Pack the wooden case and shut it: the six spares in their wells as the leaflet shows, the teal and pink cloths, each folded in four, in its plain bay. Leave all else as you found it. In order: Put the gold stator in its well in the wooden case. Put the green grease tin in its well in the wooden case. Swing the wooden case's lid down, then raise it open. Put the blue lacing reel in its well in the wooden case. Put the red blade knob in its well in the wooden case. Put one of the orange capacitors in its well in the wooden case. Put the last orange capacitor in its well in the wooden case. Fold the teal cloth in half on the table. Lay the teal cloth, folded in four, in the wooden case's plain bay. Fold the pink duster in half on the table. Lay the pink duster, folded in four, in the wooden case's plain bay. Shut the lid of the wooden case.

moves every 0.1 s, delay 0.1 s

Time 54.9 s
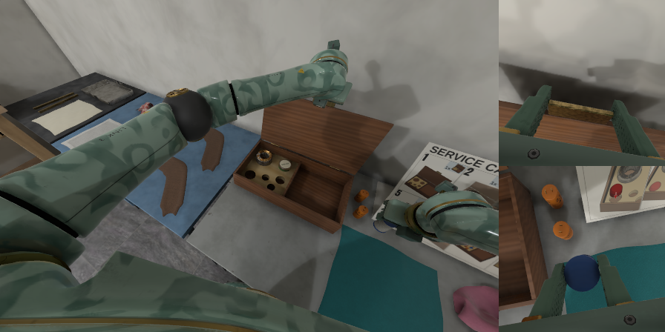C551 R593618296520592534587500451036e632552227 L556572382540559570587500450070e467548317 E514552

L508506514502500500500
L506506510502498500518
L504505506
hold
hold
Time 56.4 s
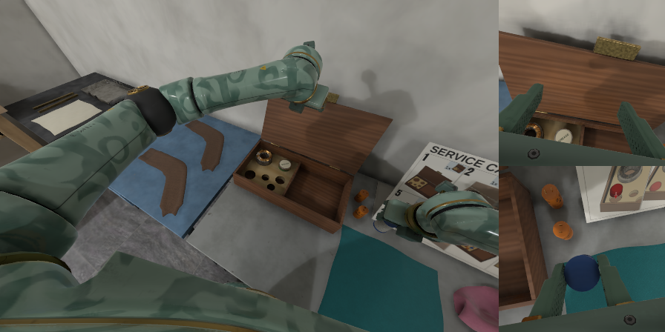C551 R593618296520592534587500451036e632551227 L535573369536567564586502449088e447549322 E514552

R483500512500493500500 L449518479490501506500
R473500522500489500500 L450519479490501506500
R464500530500485500500e489508538 L449518479491501507500
R459500533500483500500 L449518479491501507500
R458499533500483500500 L449518479490501506500
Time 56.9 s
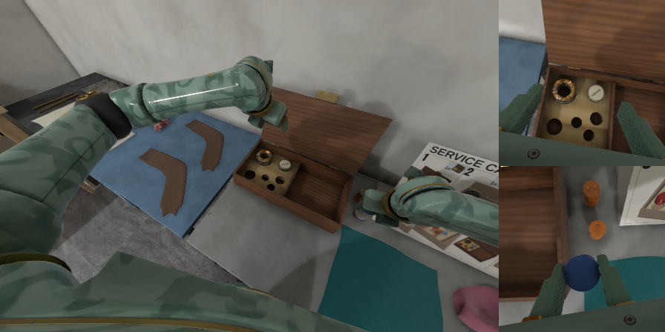C551 R578619308512592537596500471036e627556243 L506583356529581551584503447088e419551320 E514552

R457499533500483501500 L449518478490502506500
R457499533500482501500 L449517478491502507500
R458500533500482500500 L449518478490501507500
R458500532501483500500 L449518478490501507500
R458500532501483501500 L449517478490502506500
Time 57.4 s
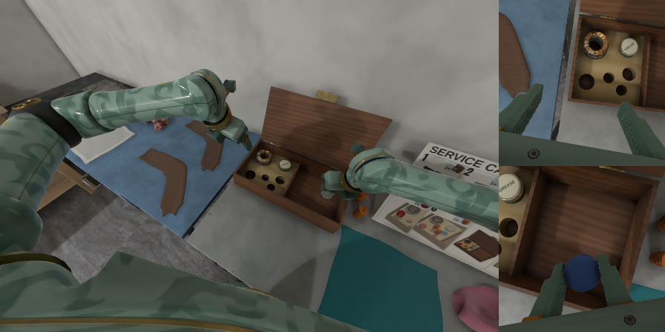C551 R558619324500592538600500500036e617560259 L482591346522590537583503444088e402551313 E514552

R458499532500483501500 L449516478491502506500
R458499532500483500500 L449517477491501507500
R458500532501482500500 L449517477491501507500
R461503531501483501500 L449516478490502506500
R464506528501485501500 L449516478490502506500
